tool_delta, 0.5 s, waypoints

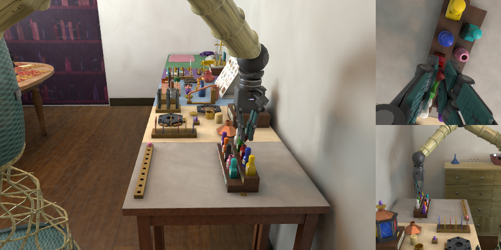R 181 356 778, 0 100 0, -100 0 -2, 12. Camera 494, 0 39 92, 100 0 0

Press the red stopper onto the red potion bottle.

R499500507500500500488
